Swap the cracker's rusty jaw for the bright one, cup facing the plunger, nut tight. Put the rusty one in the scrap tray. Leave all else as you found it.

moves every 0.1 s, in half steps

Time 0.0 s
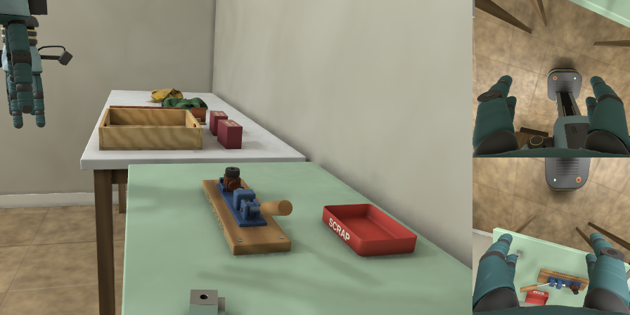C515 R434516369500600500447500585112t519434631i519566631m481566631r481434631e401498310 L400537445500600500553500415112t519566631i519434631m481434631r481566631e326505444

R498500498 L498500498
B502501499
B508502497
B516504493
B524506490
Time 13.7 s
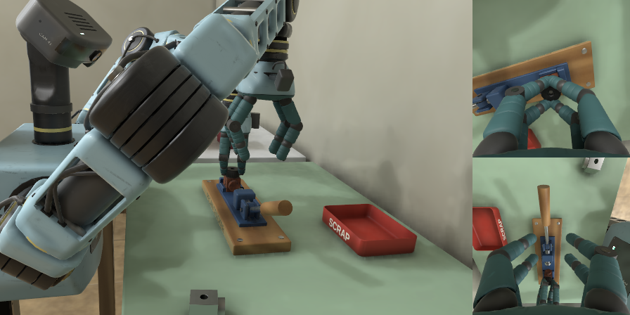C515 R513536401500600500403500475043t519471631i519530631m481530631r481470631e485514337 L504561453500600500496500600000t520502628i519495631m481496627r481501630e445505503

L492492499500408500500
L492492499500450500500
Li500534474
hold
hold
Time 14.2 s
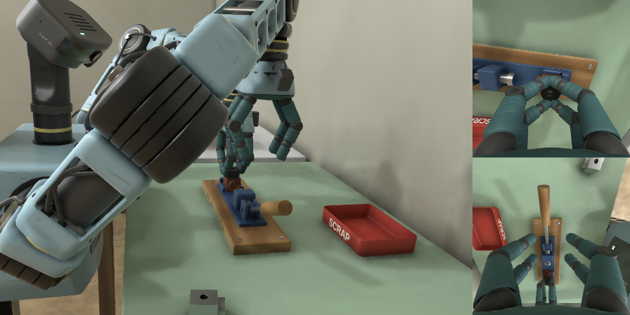C515 R513536401500600500403500475043t519471631i519530631m481530631r481470631e485514337 L503561453500600500464500593000t520501628i519494631m481496627r481501630e443503501

L494494499500504500500t499482488i500534474
L494494499500508500500t499489494i500525483m500518489r500478484
L494494499500518500500t499504500i500506495m500502499r500498496
L492494499500532498500t499514503i500491500m500489503r500513501
L492494499500568498500t499516503i500488500m500487503r500516501
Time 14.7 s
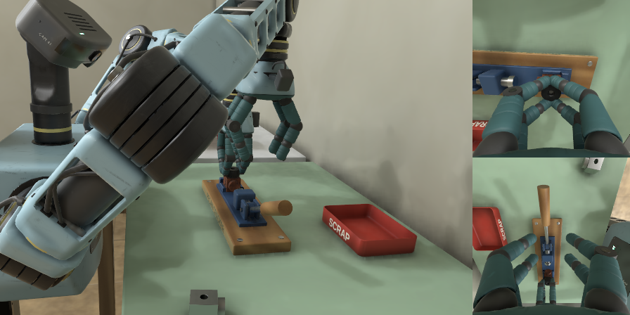C515 R513536400500600500403500475043t519471631i519530631m481530631r481470631e485514337 L504561453500600500475500597000t520508629i519491630m481494628r481506630e444504501

L492494499500604500500t499515504i500488501m500485504r500516502
L494496499500630500500t498509502i500490501m500486503r500514501
L496500498500638500500t499502500i500496500m500490502r500506500
L500500500500640500500t499499499i500501500m500498500r500499500e528532524
L500500502500638500500m500503500
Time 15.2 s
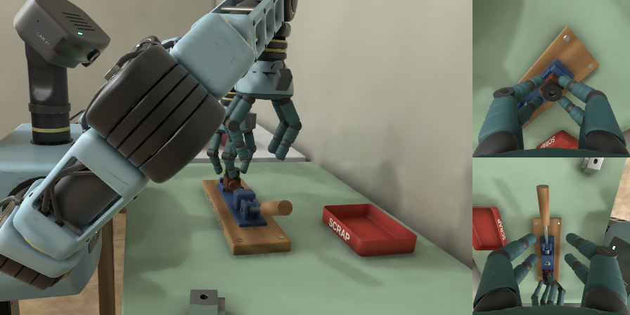C515 R513536401500600500403500475043t519471631i519530631m481530631r481470631e485514337 L503560453500600500563500577020t519518631i519482631m481479632r481519631e449510507

L500500502500638500500t500498500
L498500500500638500500r500498500
L498500500500638500500m500502500
L498500500500638500500e523530512
L498500500500638500500
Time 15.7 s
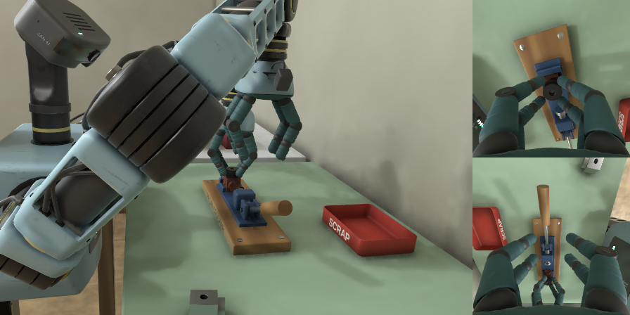C515 R513536401500600500403500475043t519471631i519530631m481530631r481470631e485514337 L503561453500600500599500487017t519516631i519483631m481483631r481517631e455517511

L496500500500638500500
L498500500500638500500
L498500500500638500500e521528508
L498500500500638500500
L498500500500638500500
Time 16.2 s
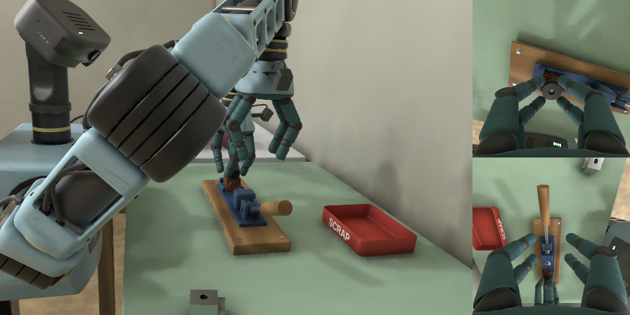C515 R513536401500600500403500475043t519471631i519530631m481530631r481470631e485514337 L503561453500600500540500408017t519516631i519483631m481483631r481517631e459523513

L498500500500638500500
L498500500498640500500e516526503
L498500500498640500500e508514501
L498500500500638500500e502506502
L498498500500638500500e504506500
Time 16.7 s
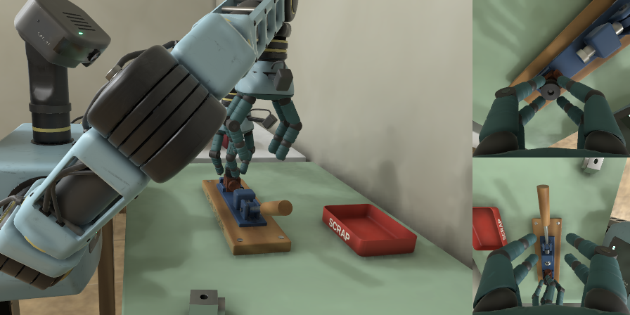C515 R513536401500600500403500475043t519471631i519530631m481530631r481470631e485514337 L503561453500600500443500418017t519516631i519483631m481483631r481517631e462527514

L498500500500638500500e502502500
L498500500500638500500e502502500
L498500500500638500500e498498500
L498498500500638500500
L498498500500638500500e508514501
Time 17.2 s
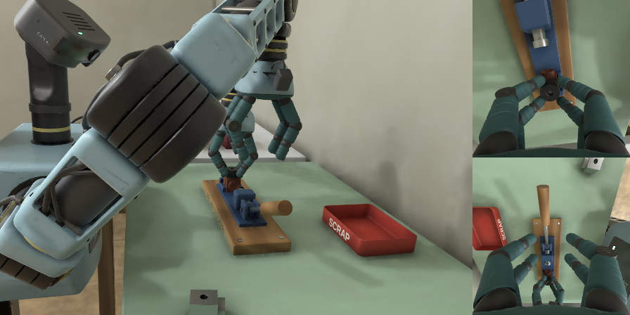C515 R513536400500600500403500475043t519471631i519530631m481530631r481470631e485514337 L503561453500600500400500506017t519516631i519483631m481483631r481517631e462528513

L498500500498638500500
L498500500498632500500
L498500500500594500500
L498500500500550500500
hold
